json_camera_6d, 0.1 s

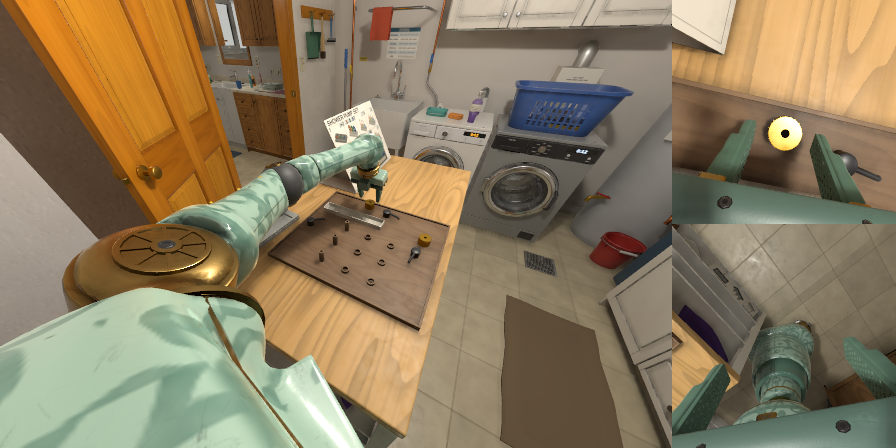R 354 163 162, 0 78 63, 57 52 -64, 110. L 121 -101 801, 16 53 83, 87 32 -38, 54. Base. Head 55 39. Camera 489, 0 -78 -63
{"right": {"position": [0.354, 0.163, 0.162], "rotation": [0.818, -0.364, 0.445, 0.575, 0.516, -0.635], "gripper": 0.110}, "left": {"position": [0.121, -0.101, 0.801], "rotation": [0.468, -0.781, 0.413, 0.869, 0.323, -0.375], "gripper": 0.054}, "base": [0.000, 0.000, 0.000], "head": [0.959, 0.683]}

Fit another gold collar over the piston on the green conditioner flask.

{"right": {"position": [0.354, 0.163, 0.162], "rotation": [0.818, -0.365, 0.445, 0.575, 0.516, -0.635], "gripper": 0.110}, "left": {"position": [0.122, -0.099, 0.804], "rotation": [0.469, -0.781, 0.412, 0.868, 0.324, -0.375], "gripper": 0.054}, "base": [0.000, 0.000, 0.000], "head": [0.959, 0.683]}
